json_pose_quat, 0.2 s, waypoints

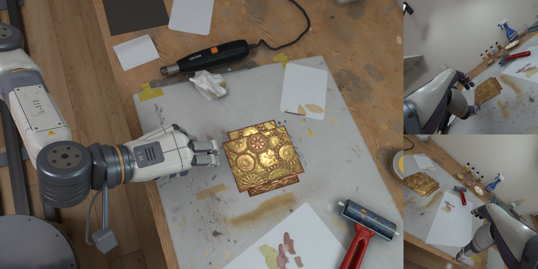R 586 -227 218, 0 0 -100, 100 0 0, 96, tips 15 -12 123, 21 106 124, 4 106 125, -13 107 122, -28 104 102. L 620 46 116, 53 0 -85, -85 0 -53, 45, tips 15 -17 124, 24 -77 125, 6 -77 125, -10 -40 66, -21 -39 60. Camera 547 -96 694, 16 31 -94, 95 -31 6
{"right": {"position": [0.586, -0.227, 0.218], "rotation": [0.000, -0.707, -0.707, 0.000], "gripper": 0.096, "thumb": [0.015, -0.012, 0.123], "index": [0.021, 0.106, 0.124], "middle": [0.004, 0.106, 0.125], "ring": [-0.013, 0.107, 0.122], "little": [-0.028, 0.104, 0.102]}, "left": {"position": [0.620, 0.046, 0.116], "rotation": [0.194, -0.681, 0.679, -0.193], "gripper": 0.045, "thumb": [0.015, -0.017, 0.124], "index": [0.024, -0.077, 0.125], "middle": [0.006, -0.077, 0.125], "ring": [-0.010, -0.040, 0.066], "little": [-0.021, -0.039, 0.060]}}

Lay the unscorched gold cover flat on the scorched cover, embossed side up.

{"done": true}
